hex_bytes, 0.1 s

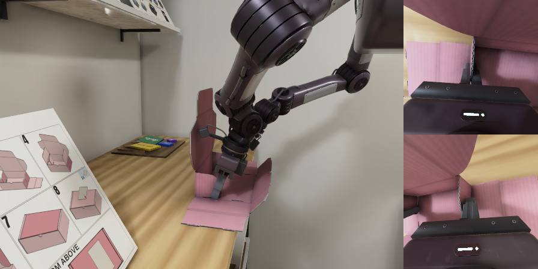R 93 298 1000, -59 80 -10, 23 29 93, 0. L 42 320 775, -33 94 7, 21 0 98, 3. Base. Camera 1137, 0 20 98, 100 -2 0

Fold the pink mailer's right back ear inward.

82E76884078483B7A3FF7800800800800800800FFF800800800
